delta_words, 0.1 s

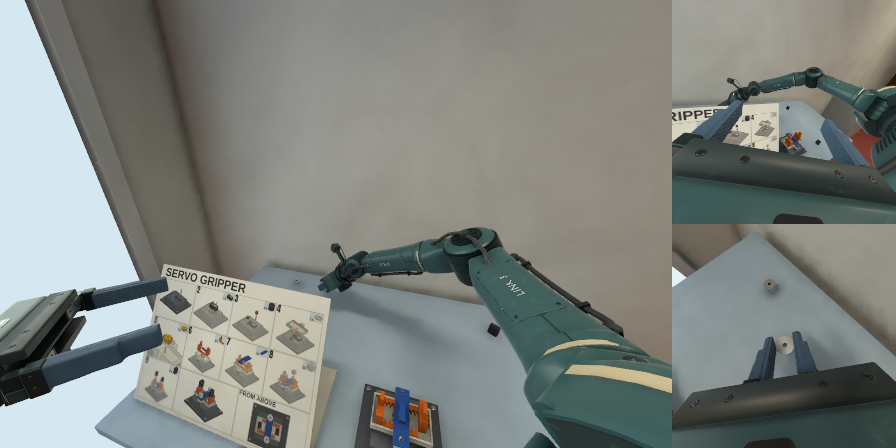R -38 496 636, -51 72 48, 68 -1 73, 25. L -220 196 209, 83 7 55, 55 -12 -82, 110. Base. Camera 1361, 0 39 92, 100 0 0

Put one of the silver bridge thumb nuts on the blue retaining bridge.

R right 24 up 9 near 48 tipnear 1 ccw 8 close 25 L right 0 B500500500
